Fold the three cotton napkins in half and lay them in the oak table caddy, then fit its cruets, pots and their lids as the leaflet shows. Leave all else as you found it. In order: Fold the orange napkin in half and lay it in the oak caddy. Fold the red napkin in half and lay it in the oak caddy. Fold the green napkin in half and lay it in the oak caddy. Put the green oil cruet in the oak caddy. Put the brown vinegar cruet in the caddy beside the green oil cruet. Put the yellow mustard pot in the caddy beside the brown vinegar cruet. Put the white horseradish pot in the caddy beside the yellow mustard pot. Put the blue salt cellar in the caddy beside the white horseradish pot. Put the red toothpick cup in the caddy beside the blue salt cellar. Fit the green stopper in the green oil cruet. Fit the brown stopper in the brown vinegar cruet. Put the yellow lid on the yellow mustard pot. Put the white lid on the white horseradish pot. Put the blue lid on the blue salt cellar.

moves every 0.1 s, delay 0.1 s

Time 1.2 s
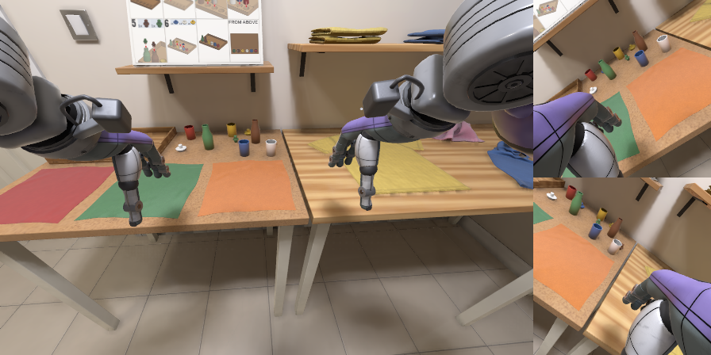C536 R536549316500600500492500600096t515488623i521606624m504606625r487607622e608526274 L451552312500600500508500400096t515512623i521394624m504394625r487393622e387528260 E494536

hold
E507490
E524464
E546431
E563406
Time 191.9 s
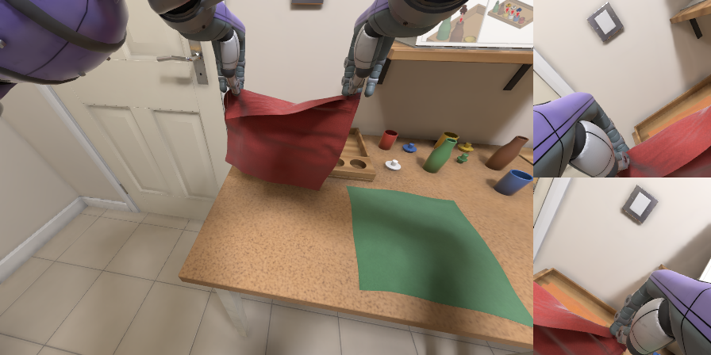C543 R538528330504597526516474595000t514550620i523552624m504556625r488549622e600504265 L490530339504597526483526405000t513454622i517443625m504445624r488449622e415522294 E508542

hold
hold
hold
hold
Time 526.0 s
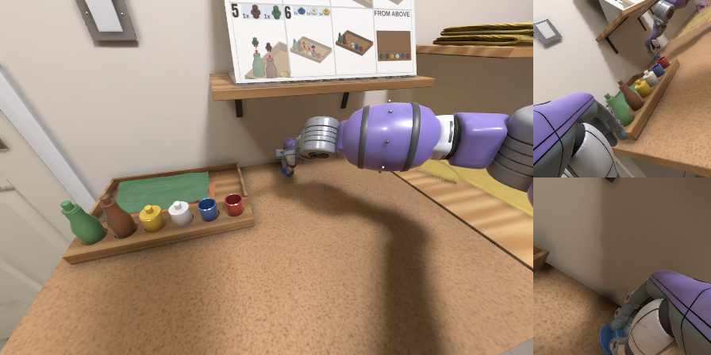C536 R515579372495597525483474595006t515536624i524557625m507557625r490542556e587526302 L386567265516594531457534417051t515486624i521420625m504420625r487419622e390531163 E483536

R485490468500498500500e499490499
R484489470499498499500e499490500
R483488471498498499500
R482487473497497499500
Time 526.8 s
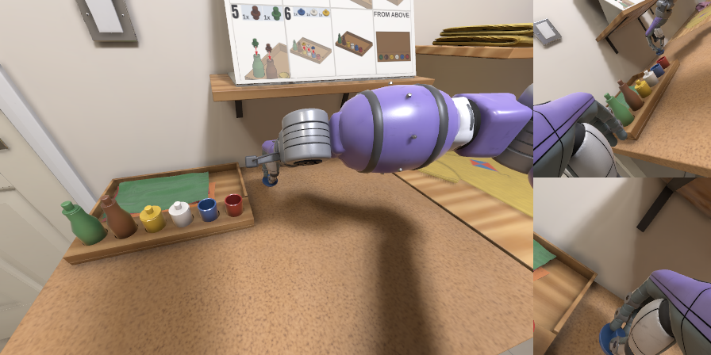C536 R500570347494598521476478595006t515536624i524557625m506557625r490543556e584520302 L386568265516594531457534417051t515486624i521420625m504420625r487419622e390531163 E483536

R474488480493495500500
R473489481492495501500
R471491483492495501500
R471494485493496501500e477490506
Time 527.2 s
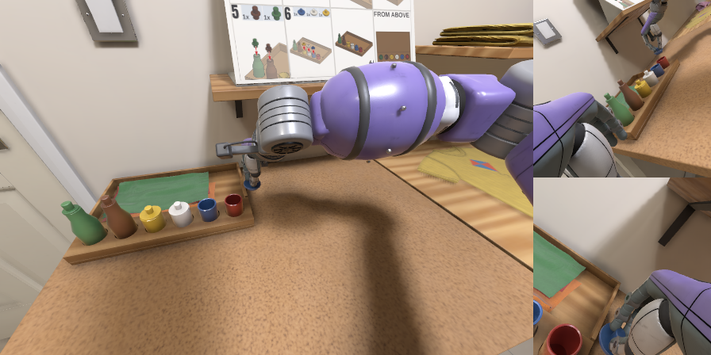C536 R489565338493599511470487595006t515536624i524557625m506557625r490543556e577516305 L386568265516594531457534417051t515486624i521420625m504420625r487419622e390531163 E483536

R468496484496496501500
R467498485499497501500
R467501486500497500500
R468502488
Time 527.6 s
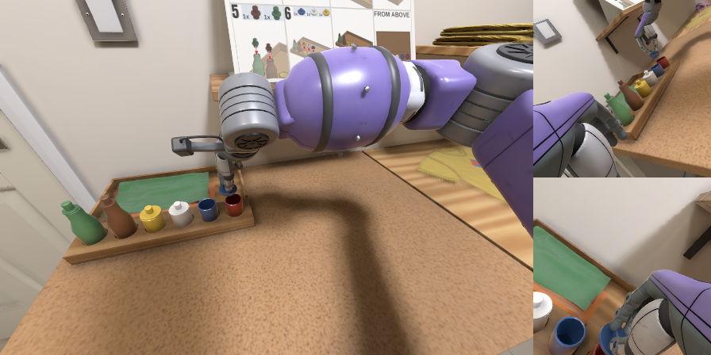C536 R475564331491599506465492593006t515536624i524557625m506557625r490543556e566513308 L386568265516594531457534417051t515486624i521420625m504420625r487419622e390531163 E483536

R475503491500499501500
R483505494500499501500
R491507496
R495507498
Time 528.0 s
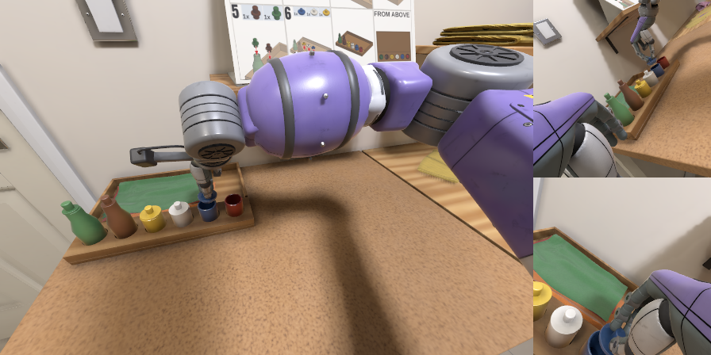C536 R465565327491599505463492593006t515536624i524557625m506557625r490543556e555513309 L386568265516594531457534417051t515486624i521420625m504420625r487419622e390531163 E483536

hold
R499501500
hold
hold
R500500500500500499500
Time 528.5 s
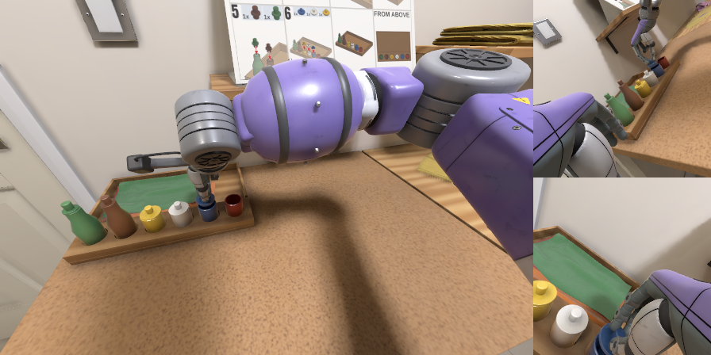C536 R464567327491599505463492593006t515536624i524557625m506557625r490543556e553514310 L386568265516594531457534417051t515486624i521420625m504420625r487419622e390531163 E483536

R500501500
R500502500499500497500
R500502499499500496500
R499501499499500497500
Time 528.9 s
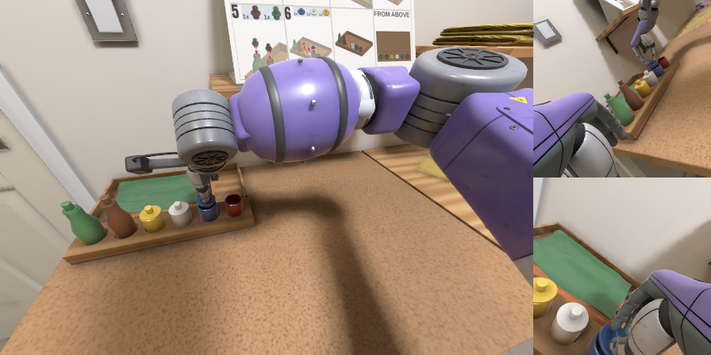C536 R465567327494600504463494593006t515536624i524557625m506557625r490543556e552514310 L386568265516594531457534417051t515486624i521420625m504420625r487419622e390531163 E483536

R500501500500501498500
R500501500
hold
hold
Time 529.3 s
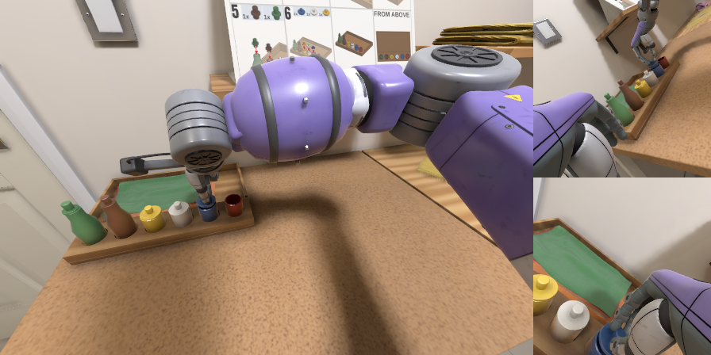C536 R464568327497600504464495593006t515536624i524557625m506557625r490543556e551513310 L386568265516594531457534417051t515486624i521420625m504420625r487419622e390531163 E483536

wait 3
R500501500
R500502500
R500503500
R500503500
R500503500
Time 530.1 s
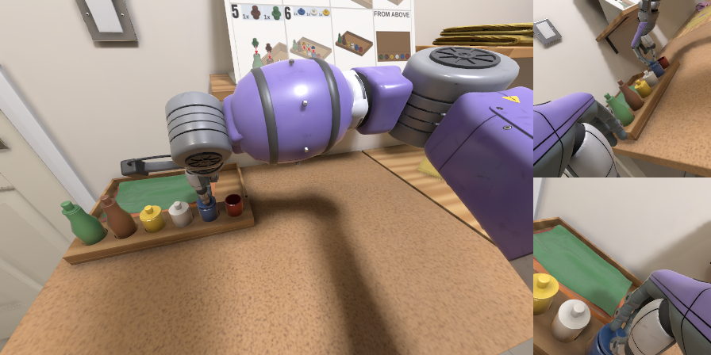C536 R464569327497600504464495593006t515536624i524557625m506557625r490543556e551514310 L386568265516594531457534417051t515486624i521420625m504420625r487419622e390531163 E483536

R500503500
R500503500
hold
R500501500
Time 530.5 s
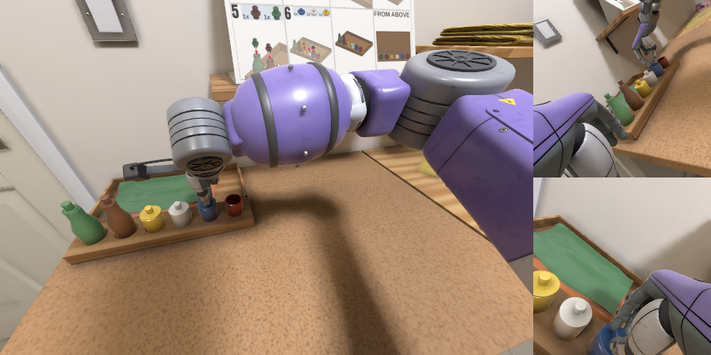C536 R464570327497600504464495593006t515536624i524557625m506557625r490543556e550515310 L386568265516594531457534417051t515486624i521420625m504420625r487419622e390531163 E483536

hold
hold
Rt500511496m500495498
hold
hold
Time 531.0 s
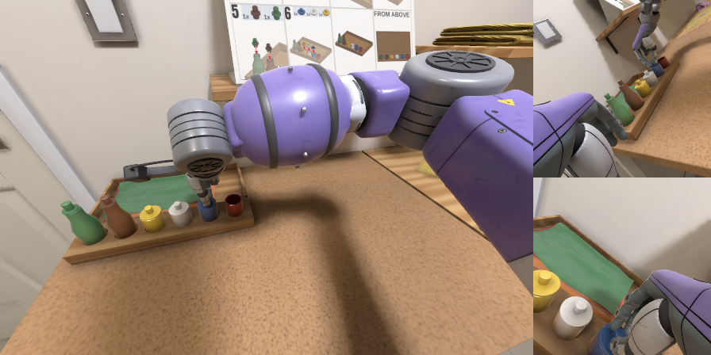C536 R464570327497600504464495593006t515536624i524557625m506557625r490543556e550515310 L386568265516594531457534417051t515486624i521420625m504420625r487419622e390531163 E483536

R500501500
R500502500
R500503500
R500504500
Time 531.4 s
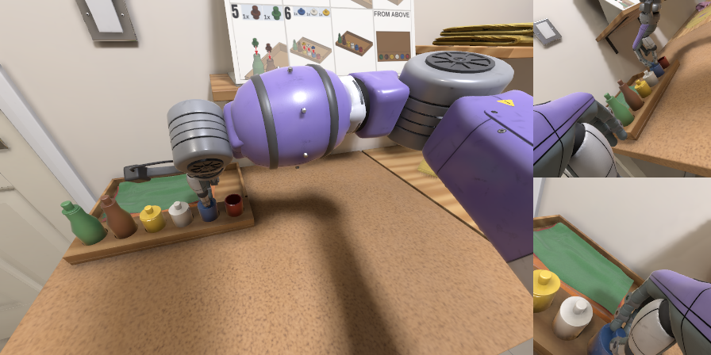C536 R464570327496600505464494593006t515536624i524557625m506557625r490543556e550515310 L386568265516594531457534417051t515486624i521420625m504420625r487419622e390531163 E483536

R500505500
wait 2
R500502500
R500500500t500508498i499495499m500496499
Rt500503499i500498499m500499499
R500500500t500499500i500501500m500501500
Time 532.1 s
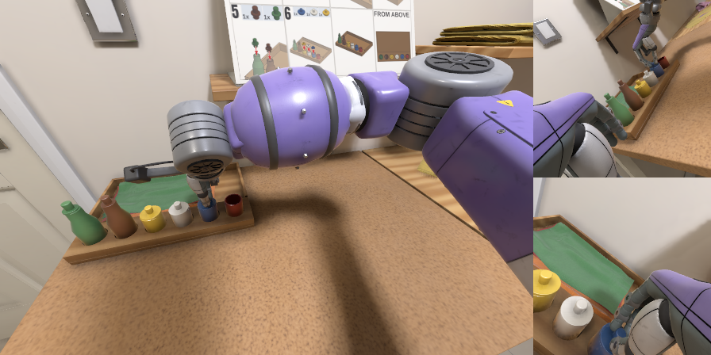C536 R464571327497600505464495593006t515536624i524557625m506557625r490543556e550515310 L386568265516594531457534417051t515486624i521420625m504420625r487419622e390531163 E483536

Rt500499500i500502500
Rt500498500i500502500m500502500
Rt500498500i500502500m500503500
Rt500494500i500507500m500507500r500499501
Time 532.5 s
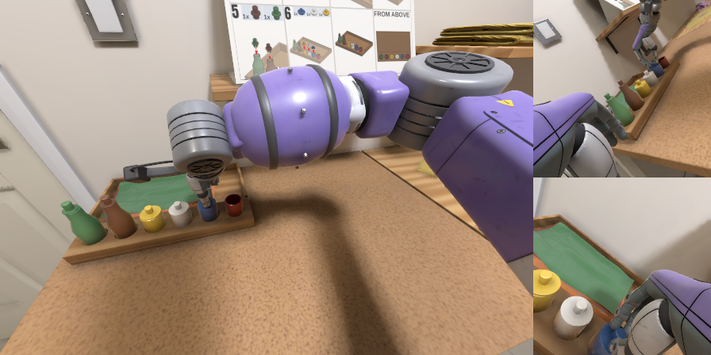C536 R464571327497600504464495593009t515534624i524559625m506558625r490543556e550515310 L386568265516594531457534417051t515486624i521420625m504420625r487419622e390531163 E483536

Rt500491500i500508500m500508500r500499505
Rt500490500r500499505
Rt500494500r500499505
Rt500499500r500499505
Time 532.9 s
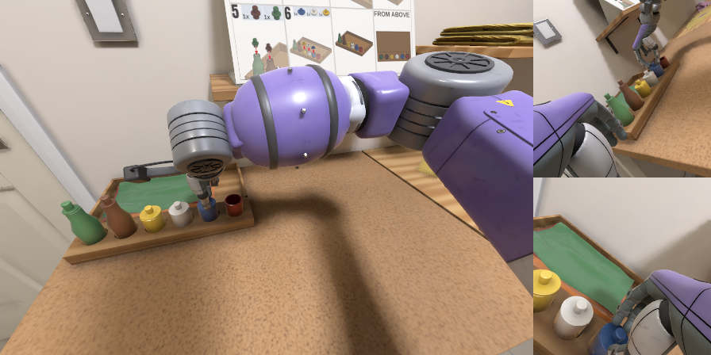C536 R464571327497600504464495593025t515526624i524566625m506566625r490542560e550515310 L386568265516594531457534417051t515486624i521420625m504420625r487419622e390531163 E483536

Rt500502500r500499504
Rr500499503
hold
hold
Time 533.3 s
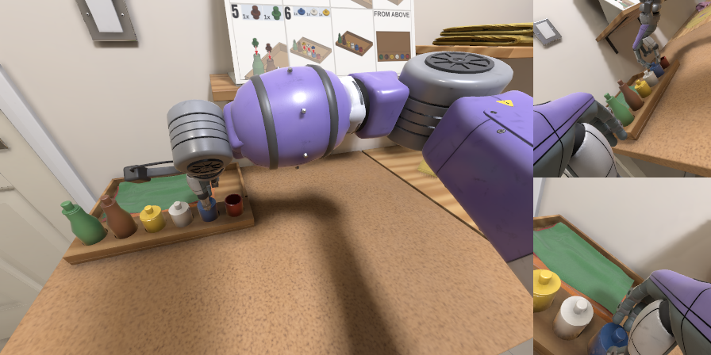C536 R464571327497600504464495593026t515526624i524567625m506567625r490540565e550515310 L386568265516594531457534417051t515486624i521420625m504420625r487419622e390531163 E483536

R500497500r500500501
R501492500t500499500i499502500m501502500
R502485500
R505480499t500496500i500504500m500503500
R513482499i500503500m500503500e514488496
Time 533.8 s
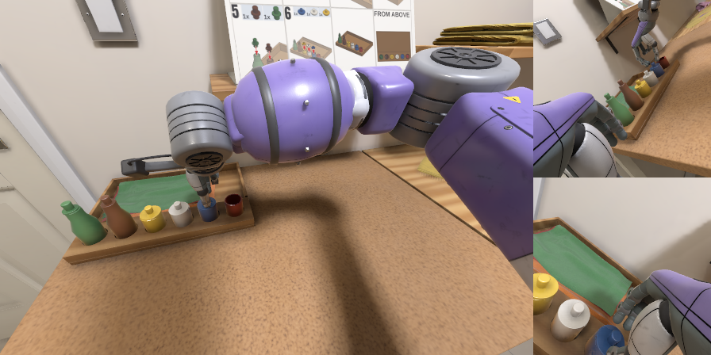C536 R465567326497600504464495593028t515526624i524568625m507569625r490540566e551513310 L386568265516594531457534417051t515486624i521420625m504420625r487419622e390531163 E483536

R523487499501501500500t500497500i500503500m500503500e521490495
R535492499502502500500t500496500i500504500m500504500
R543495500502503500500i500503500
R547496502503504500500t500494501i500505500m500505500
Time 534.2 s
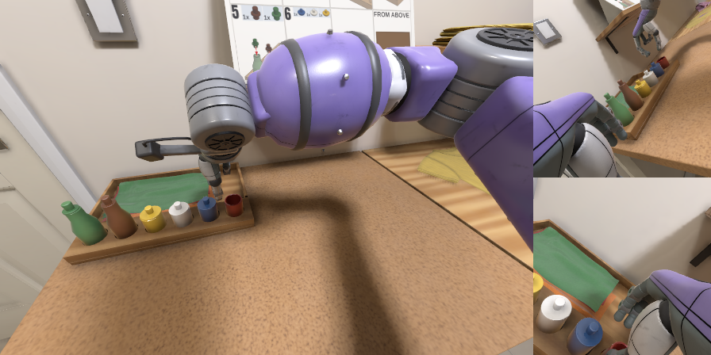C536 R474561326496600506465493593036t515522624i524572625m506572625r490540566e560510308 L386568265516594531457534417051t515486624i521420625m504420625r487419622e390531163 E483536

R546498502502504499500t501497501i500502500m500502500
R544499503501503499500t501493500i500506500m500506500
R542500504501503500500t500498500i500502500m500502500e538505483
R541501504501504500500t500494500i500507500m500507500e537504481
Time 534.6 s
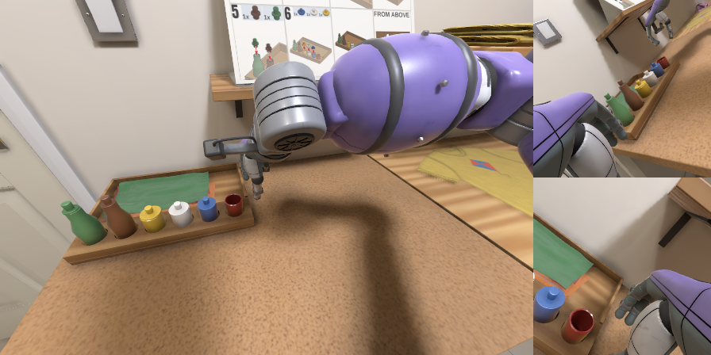C536 R494560328497599510470490595046t515516625i524577625m506577625r490540566e579512303 L386568265516594531457535417051t515486624i521420625m504420625r487419622e390531163 E483536

R541501505501504500500t500499500i500502500m500502500
R541501505501503500500t500494500i500507500m500507500
R540502505501503500500t500498500i500501500m500501500
R540502506501504499500t500493500i500506500m500507500
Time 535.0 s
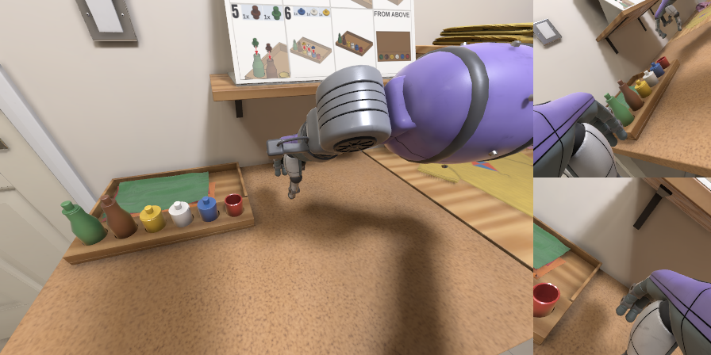C536 R512560330496599512475488596055t515512625i524582625m506582625r490540566e596515294 L386568265516594531457534417051t515486624i521420625m504420625r487419622e390531163 E483536

R540502506500504499500t500498500i500501500m500502500
R540501505500503500500t500493500i500507500m500507500
R541501505500503500500t500497500i500502500m500502500
R541501504500503500500t500492500i500507500m500507500
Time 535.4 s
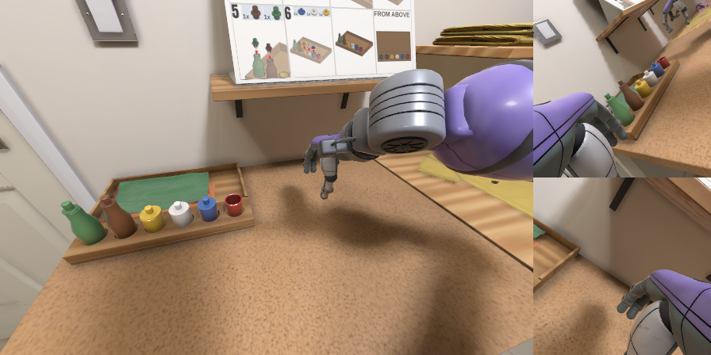C536 R529561332497599513480487597066t515507625i524587625m507588625r490540566e609521283 L386568265516594531457534417051t515486624i521420625m504420625r487419622e390531163 E483536

R540500504500503500500t500497500i500503500m500502500
R541500503500503500500t500493500i500508500m500507500
R540500503t500497500i500503500m500503500
R540500502501502500500t500492500i500507500m500508500
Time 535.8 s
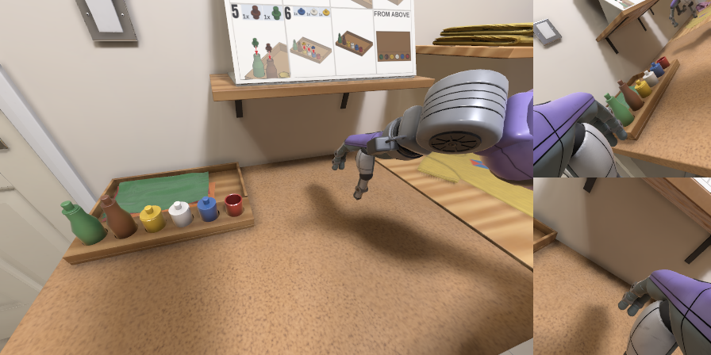C536 R546561334498599513484487598078t515500625i524594626m507593625r490540566e618528269 L386568265516594531457534417051t515486624i521420625m504420625r487419622e390531163 E483536

R541500501500502500500t500497500i500503500m500504500
R542500501500502500500t500494499i500506500m500507500
R541500501500502500500
R541500500500502499500t500496499i500504499m500505500
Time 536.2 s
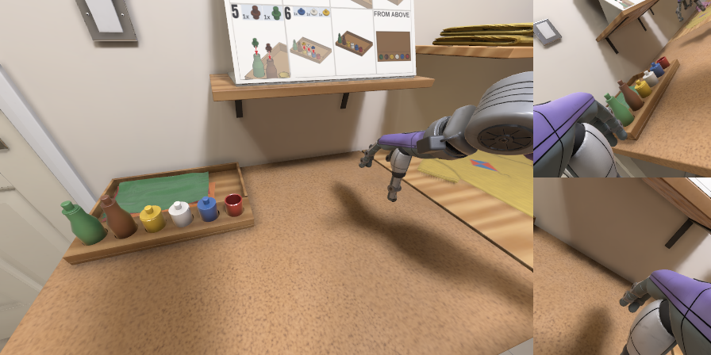C536 R564561335498599513487486598092t515493625i524600626m507600626r490540566e624533256 L386568265516594531457534417051t515486624i521420625m504420625r487419622e390531163 E483536

R540500499500502499500
R534500499500502500500t500497499i500503499m500502500e502511481
R527500499i500502500e501509487
R518500500m500501500e501503491
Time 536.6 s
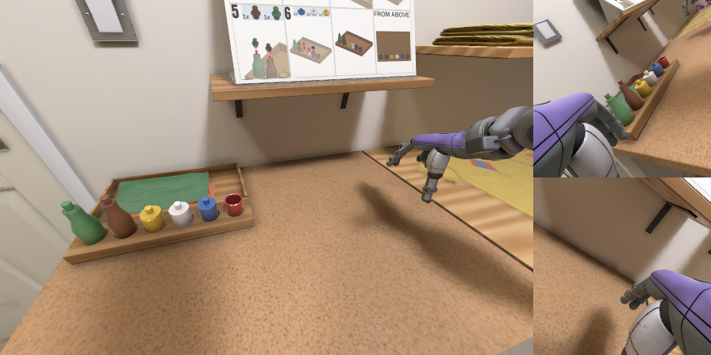C536 R580561335498599513489486598096t515489623i524604625m507605626r490540566e626537246 L386568265516594531457534417051t515486624i521420625m504420625r487419622e390531163 E483536

R511501500e501498494
R505500500
hold
R500499500
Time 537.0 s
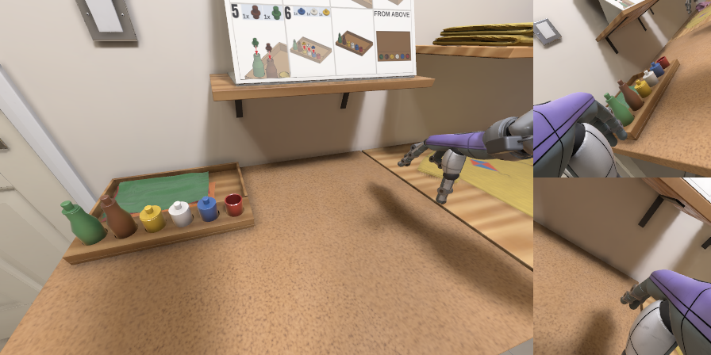C536 R586561335499599513489487599096t515488623i524604625m507606626r490540566e626538243 L386568265516594531457534417051t515486624i521420625m504420625r487419622e390531163 E483536

hold
hold
hold
hold
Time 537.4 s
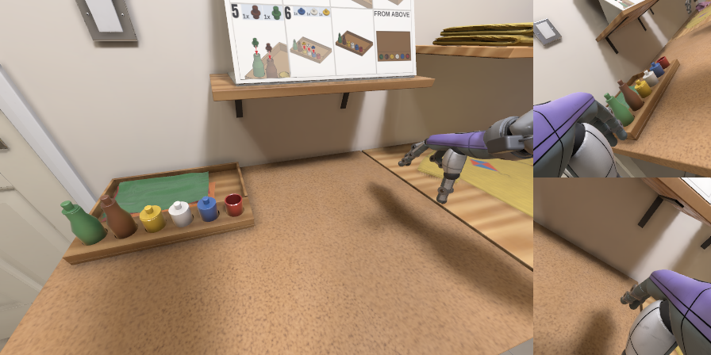C536 R586561335499599513489487599096t515488623i524604625m507606626r490540566e626538243 L386567265516594531457534417051t515486624i521420625m504420625r487419622e390531163 E483536

hold
hold
hold
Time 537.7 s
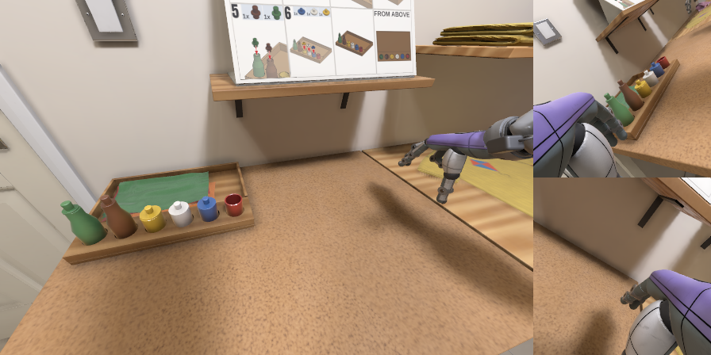C536 R586561335499599513489487599096t515488623i524604625m507606626r490540566e626538243 L386567265516594531457534417051t515486624i521420625m504420625r487419622e390531163 E483536

hold
hold
hold
hold
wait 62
done
